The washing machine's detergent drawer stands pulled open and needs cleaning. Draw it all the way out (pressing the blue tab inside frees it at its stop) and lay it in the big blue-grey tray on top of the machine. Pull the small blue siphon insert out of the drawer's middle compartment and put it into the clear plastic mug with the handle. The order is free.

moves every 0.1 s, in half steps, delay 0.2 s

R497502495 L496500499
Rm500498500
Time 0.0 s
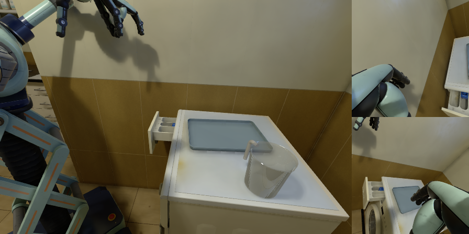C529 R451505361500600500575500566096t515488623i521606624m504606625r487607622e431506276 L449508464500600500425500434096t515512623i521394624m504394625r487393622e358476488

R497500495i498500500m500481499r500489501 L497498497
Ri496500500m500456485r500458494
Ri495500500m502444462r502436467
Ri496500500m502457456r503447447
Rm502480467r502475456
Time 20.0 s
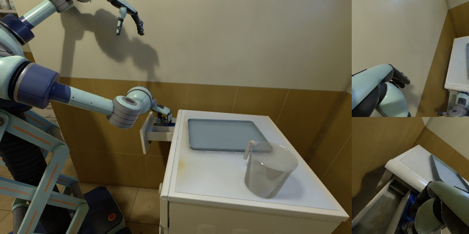C529 R489625458511599500599489491002t515537624i515563626m506543572r490540564e455565376 L449508464500600500425500434096t515512623i521394624m504394625r487393622e358476488

R496492499m500500497
R497482497m500500497r500500497e500488518
R497476497m500500497r500501497
R497476497
R490482499m500500497r500501497
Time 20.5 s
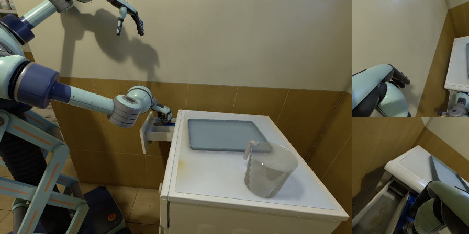C529 R488622458511599500599489491001t515537624i516563625m506544568r490541559e456563376 L449508464500600500425500434096t515512623i521394624m504394625r487393622e358476488

R483488501
R475494501m500500497r500501498
R466498502
R462498501t501507498i501493498m500501499r500501500
R460496502m500501501r500500502
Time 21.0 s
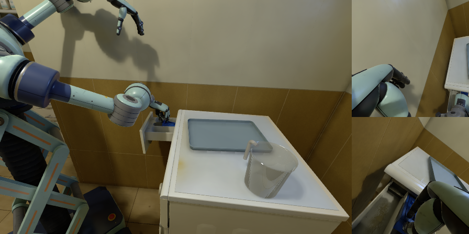C529 R484620459511599500599489491001t515537624i516562625m506544564r490542556e456564376 L449508464500600500425500434096t515512623i521394624m504394625r487393622e358476488

R467478500
R473458500m500500503r500499502
R484440500t500504499r500499502e507474517
R490434499t499502499i500497499m500500501r500500501
R496438499t499496502i499503502m500499508r500499508
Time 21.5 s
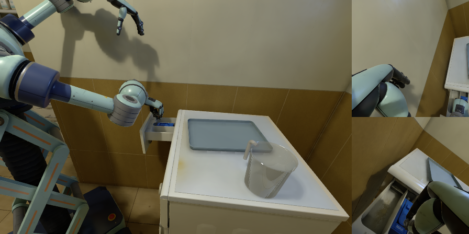C529 R476613460511599500599489491000t516543622i517556624m506544566r490542558e456562377 L449508464500600500425500434096t515512623i521394624m504394625r487393622e358476488

R496466499t499498502i499501502
Rt499499502r500499506
Rt500503500i501496500
R498502496t500495500i500501500 L496500499
R500522497t500490500i499505500
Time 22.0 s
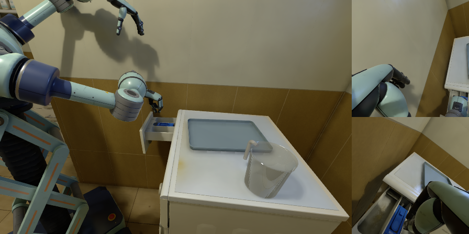C529 R476605460511599499599489491000t515541624i516557626m506543574r490540566e458559378 L449508464500600500425500434096t515512623i521394624m504394625r487393622e358476488

R501542499500502500500t500487500i499509500 L497498497
R500554500t500490500i499508500
R501552499
R500548497
R500542497500502500500
